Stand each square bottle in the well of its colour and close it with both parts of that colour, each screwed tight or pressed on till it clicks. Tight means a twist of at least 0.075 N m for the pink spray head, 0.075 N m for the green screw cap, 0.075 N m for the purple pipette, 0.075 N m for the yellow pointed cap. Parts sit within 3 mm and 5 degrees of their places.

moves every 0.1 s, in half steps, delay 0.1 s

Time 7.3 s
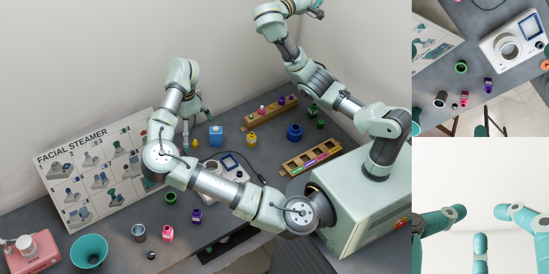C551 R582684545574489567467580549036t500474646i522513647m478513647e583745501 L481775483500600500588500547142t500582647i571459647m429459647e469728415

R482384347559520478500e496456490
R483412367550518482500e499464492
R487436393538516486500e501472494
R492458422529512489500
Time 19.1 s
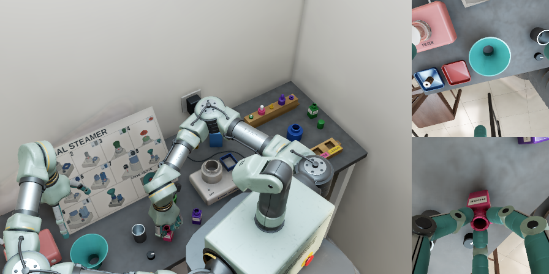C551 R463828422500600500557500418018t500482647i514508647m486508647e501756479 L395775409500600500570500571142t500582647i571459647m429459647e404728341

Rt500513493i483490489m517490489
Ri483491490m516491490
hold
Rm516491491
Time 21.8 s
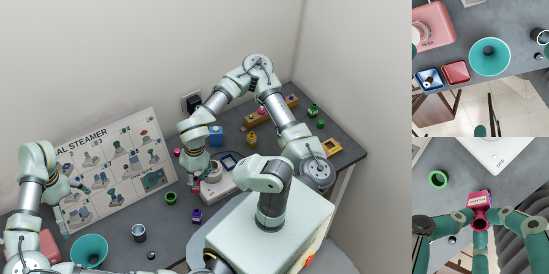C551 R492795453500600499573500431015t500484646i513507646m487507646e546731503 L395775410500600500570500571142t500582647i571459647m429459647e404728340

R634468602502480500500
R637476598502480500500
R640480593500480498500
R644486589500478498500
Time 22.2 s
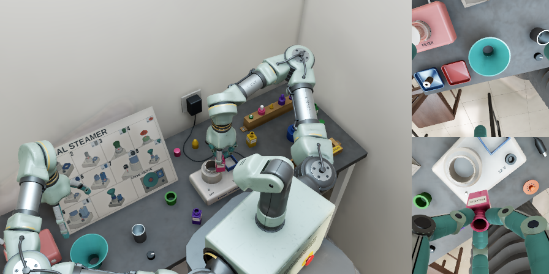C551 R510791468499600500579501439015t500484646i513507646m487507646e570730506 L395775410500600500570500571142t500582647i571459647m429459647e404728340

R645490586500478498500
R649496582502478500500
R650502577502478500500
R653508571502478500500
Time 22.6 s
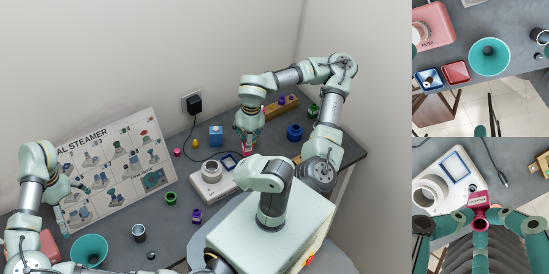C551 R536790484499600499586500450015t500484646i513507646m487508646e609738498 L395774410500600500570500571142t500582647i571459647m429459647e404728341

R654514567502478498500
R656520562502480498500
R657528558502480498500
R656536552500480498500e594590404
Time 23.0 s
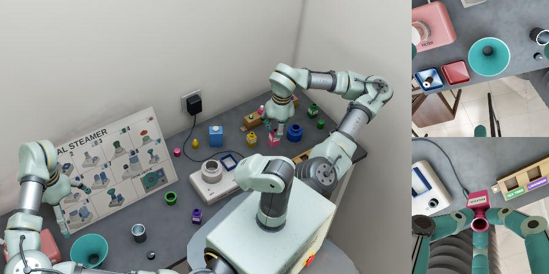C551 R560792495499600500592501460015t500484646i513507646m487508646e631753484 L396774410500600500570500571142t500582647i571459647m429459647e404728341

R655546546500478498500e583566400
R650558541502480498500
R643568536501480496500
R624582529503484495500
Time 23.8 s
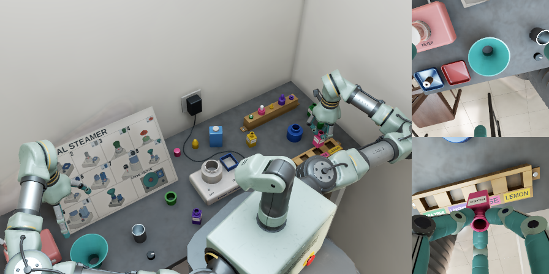C551 R600815507499600499598500478015t500484646i513507646m487508646e649767457 L396774410500600500570500571142t500582647i571459647m429459647e404728341

hold
Ri483492491m515490491
hold
hold
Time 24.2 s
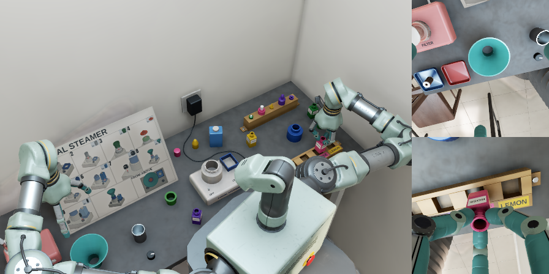C551 R601820507500600500598500479015t500484646i513508646m487507646e649769456 L396774410500600500570500571142t500582647i571459647m429459647e404728341

hold
hold
R499496496
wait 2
R499496496
hold
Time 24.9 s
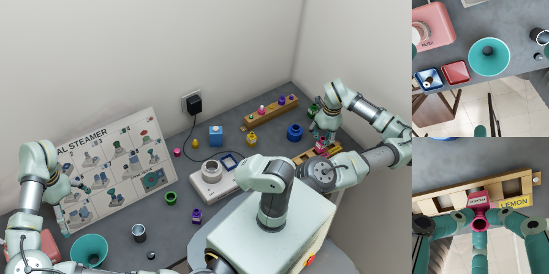C551 R601820507500600500598500479015t500484646i513508646m486507646e649769456 L396774410500600500570500571142t500582647i571459647m429459647e404728341

hold
R493494497500498500500
R489494498500496498500i485491491m516492491
R489494498
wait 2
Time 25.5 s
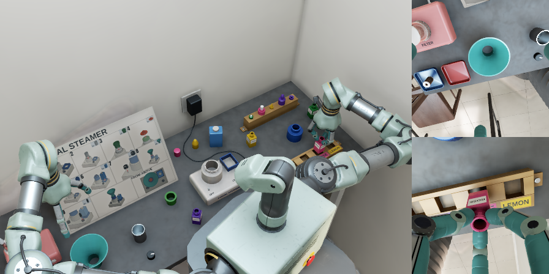C551 R600820507500600500598499481015t500484646i513507646m487508646e649768457 L396774410500600500570500571142t500582647i571459647m429459647e404728341

hold
R500506498502502502500
R500514498502506502500
R500524498
R500526498
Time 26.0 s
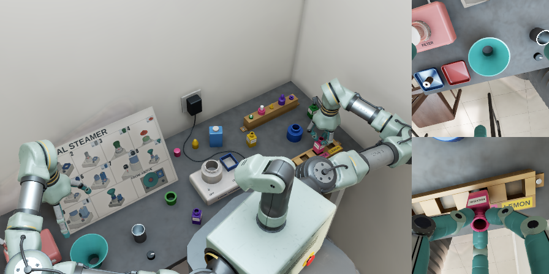C551 R600821507500600500598500479015t500484646i513507646m487508646e649769456 L396774410500600500570500571142t500582647i571459647m429459647e404728341

R501526496
R500524498
R499516496e498514498
R500508498
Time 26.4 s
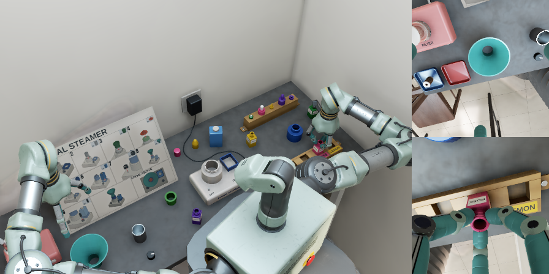C551 R600826507500600500598500478015t500484646i513507646m487508646e649771456 L396774410500600500570500571142t500582647i571459647m429459647e404728341

hold
hold
hold
Rt500509496i488494494m512493494
Rt500503499i496498498m504498498
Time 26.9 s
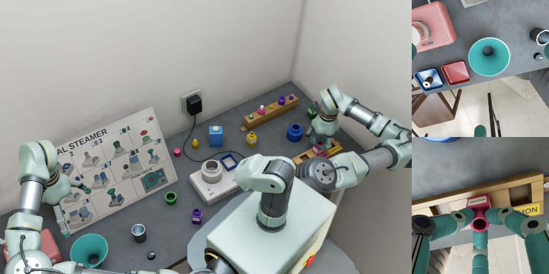C551 R600827507500600500598500478017t500483646i514508647m486508647e649772456 L396774410500600500570500571142t500582647i571459647m429459647e404728341

Rt500499500i501500500m499500500
Rt500498500i502501500m498501500
Rt500497500i502501500m498501500
Rt500496500i503502500m497502500
Rt500496500i505503500m496503500
Rm496502500
hold
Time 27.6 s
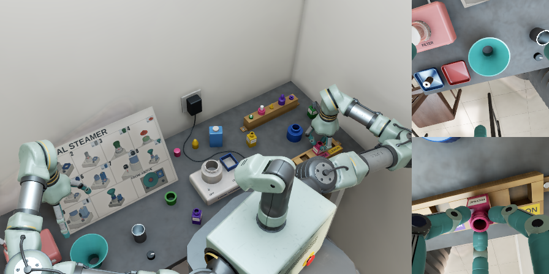C551 R600827507500600500598500478027t500478646i518510647m482511647e649772456 L396774410500600500570500571142t500582647i571459647m429459647e404728341

Ri501501500
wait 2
R499474496t500497501i502501500m497502500
R493450497
R473426494t500497500i502501500
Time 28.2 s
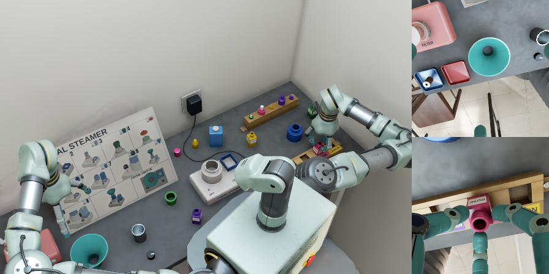C551 R600826507500600500598500478032t500476647i521512647m479512647e649771456 L396774410500600500570500571142t500582647i571459647m429459647e404728341

R444418489e481472548
R408420482500498500500
R379428475
R359442468500496500500
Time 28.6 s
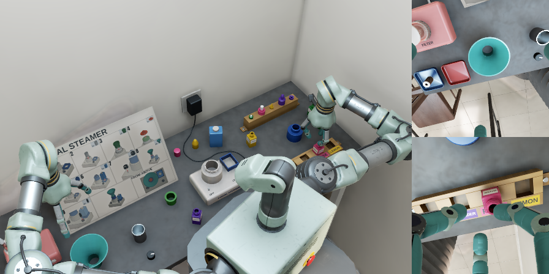C551 R590813505500600501598500478036t500474646i522513647m477513647e645766465 L396774410500600500570500572142t500582647i571459647m429459647e404728341

R348452461500496502500
R347464451500496502500
R346470446498496502500
R348478437498496502500
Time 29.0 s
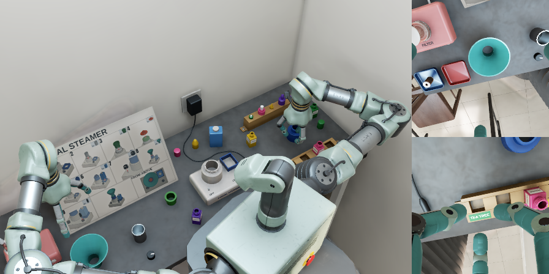C551 R569807501500600501598500480036t500474646i522513647m477513647e636758478 L395775410500600500570500571142t500582647i571459647m429459647e404728341

R349484431498496502500e362396599
R352490424500496502500e348404591
R354494420500496502500e333414581
R358498411498496502500e316432568
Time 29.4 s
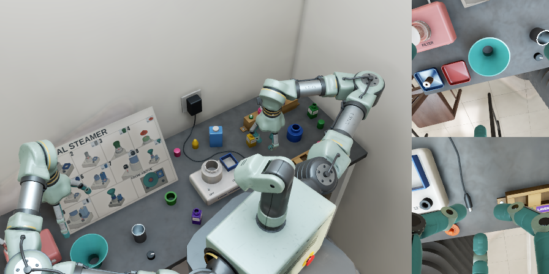C551 R543804489500600501599500483036t500474646i522513647m477513647e609739498 L395775410500600500570500571142t500582647i571459647m429459647e404728341

R359504405498496502500
R364508398498496502500
R370512393498496502500
R375518388498496502500
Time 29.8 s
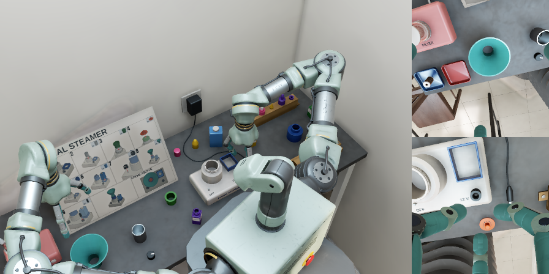C551 R523805477501600501599500485036t500474646i522513647m477513647e586733505 L395775410500600500570500571142t500582647i571459647m429459647e404728341

R380524383498496502500
R388530380498496502500e300516477
R393536377498496502500
R404546382498496502500
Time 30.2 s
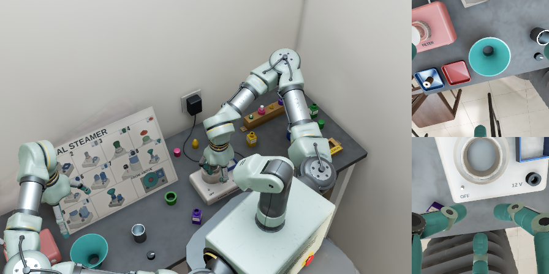C551 R502809457500600501599500487036t500474646i522513647m477513647e545733504 L395775410500600500570500571142t500582647i571459647m429459647e404728341

R416556390
R440562414
R462560441500498502500
R483542468
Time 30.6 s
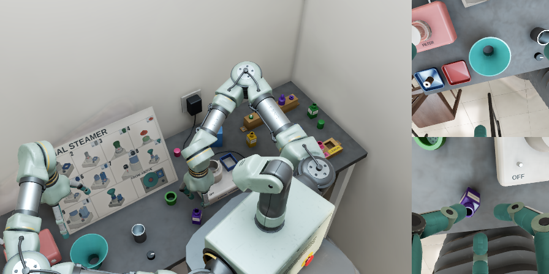C551 R488818440500600500599500489036t500474646i522513647m477513647e523741496 L395775409500600500570500571142t500582647i571459647m429459647e404728341

hold
R501508496
hold
hold
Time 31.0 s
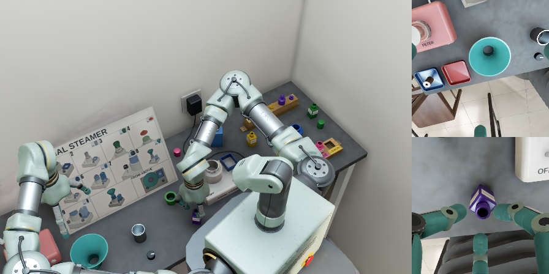C551 R487822437500600501599500489036t500474646i522513647m477513647e521744495 L395775410500600500570500571142t500582647i571459647m429459647e404728341

hold
hold
hold
R505498503
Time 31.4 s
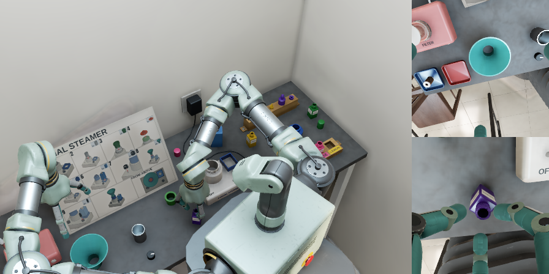C551 R486823437500600501599501489036t500474646i522513647m477513647e521744495 L395775409500600500570500571142t500582647i571459647m429459647e404728340

hold
hold
hold
hold
R506508501498500500500
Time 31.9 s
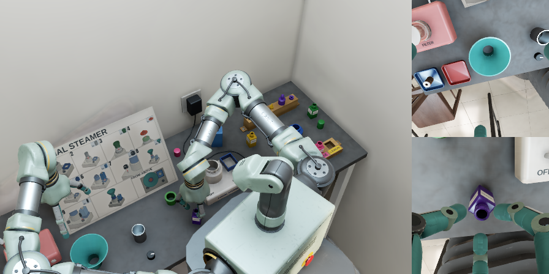C551 R487823438500600501599501489036t500474646i522513647m477513647e521744495 L395775410500600500570500571142t500582647i571459647m429459647e404728341

R508518501
R508528501
R506530499
R504522499
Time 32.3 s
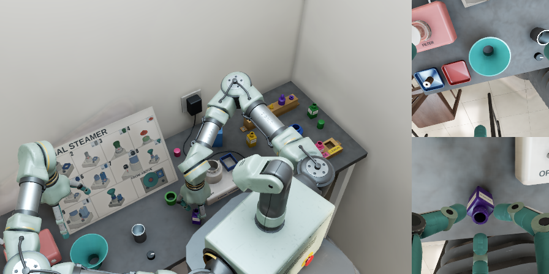C551 R487826438500600500599500489036t500474646i522513647m477513647e522747496 L395775410500600500570500571142t500582647i571459647m429459647e404728341

hold
R502502500
Rt500504500i496498500m504498500
Ri495497500m505497500
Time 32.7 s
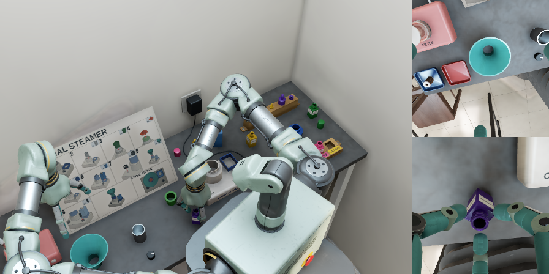C551 R487828438500600500599500489035t500475646i522512647m478513647e522748496 L395775410500600500570500571142t500582647i571459647m429459647e404728341

Rt500504500
Rt500504500i495497500m505497500
Rt500504500i495497500m505497500
Rt500504500i495497500m505497500
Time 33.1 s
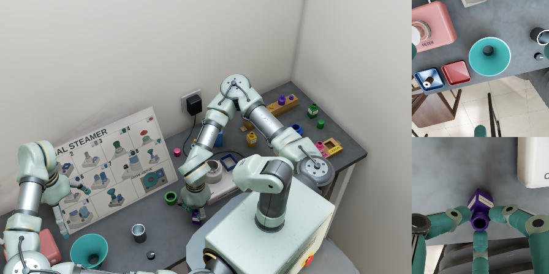C551 R487828438500600500599500489022t500480646i516509647m484509647e522748496 L395775410500600500570500571142t500582647i571459647m429459647e404728341

Rt500504501i495497500m505497500
Rt500504500i499499499m503498499
Rt500502499i495497498m505497498
Rt500507496i489494494m511494494
